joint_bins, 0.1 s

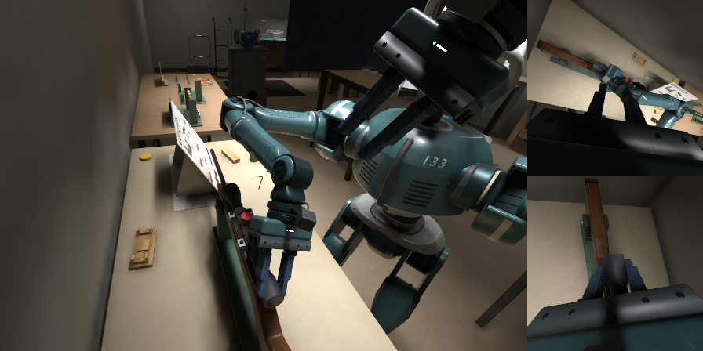R joints 100 33 -93 109 -110 61 10, 516 -17 215, 52 37 -77, 84 -35 40, 35. L joints 128 23 -76 75 -65 93 55, 453 32 509, 31 -41 -86, -22 -91 35, 30. Torso joints 332. Base. Camera 727 153 629, -59 -59 -55, -74 67 7

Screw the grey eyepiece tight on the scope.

127 126 121 139 96 136 140 0 128 128 128 128 128 128 128 70 128 128 128 128
